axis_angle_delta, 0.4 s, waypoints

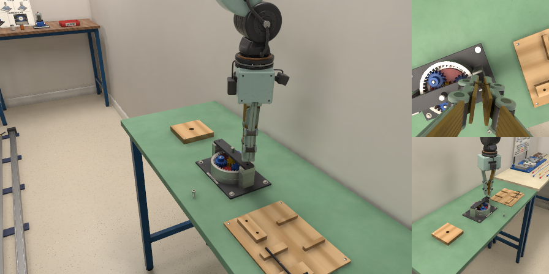R 805 -304 116, 1 0 -100, -60 -80 0, 8. Base. Camera 256 -854 575, 52 71 -47, 80 -59 0

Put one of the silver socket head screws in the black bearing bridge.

position: -0.1 -0.1 -0.4; rotation: -0.25 0.92 -0.32 0.1; gripper: 0.0
base: 0.0 0.0 0.0
